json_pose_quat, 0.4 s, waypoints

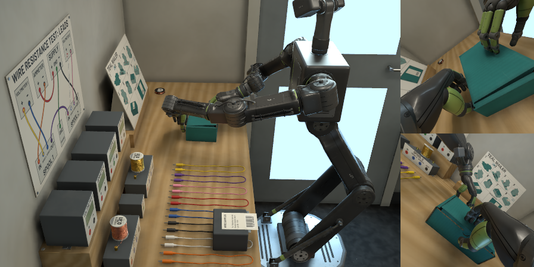R 412 -95 85, 36 3 -93, 93 10 36, 44, tips 15 17 124, 21 76 126, 4 77 125, -13 77 122, -27 79 109. L 564 -56 47, -11 -13 -99, 6 99 -14, 34, tips 15 -22 124, 21 -71 125, 4 -72 125, -13 -72 122, -28 -74 109. Base. Camera 449 1630 1051, 2 -85 -53, -100 -3 0
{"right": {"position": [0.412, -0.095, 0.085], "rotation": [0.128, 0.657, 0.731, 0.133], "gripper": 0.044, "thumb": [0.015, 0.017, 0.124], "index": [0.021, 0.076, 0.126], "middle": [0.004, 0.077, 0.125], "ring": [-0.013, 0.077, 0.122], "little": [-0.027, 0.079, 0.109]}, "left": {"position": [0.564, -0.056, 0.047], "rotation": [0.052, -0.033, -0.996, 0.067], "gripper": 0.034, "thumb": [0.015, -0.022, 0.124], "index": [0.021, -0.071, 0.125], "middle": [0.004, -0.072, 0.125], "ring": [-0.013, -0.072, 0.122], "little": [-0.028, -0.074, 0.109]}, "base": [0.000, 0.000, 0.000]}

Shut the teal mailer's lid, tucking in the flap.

{"right": {"position": [0.416, -0.101, 0.093], "rotation": [0.122, 0.657, 0.733, 0.125], "gripper": 0.037, "thumb": [0.015, 0.018, 0.124], "middle": [0.005, 0.062, 0.122], "ring": [-0.013, 0.077, 0.121]}, "left": {"thumb": [0.015, -0.023, 0.124], "ring": [-0.012, -0.072, 0.121], "little": [-0.028, -0.075, 0.109]}}
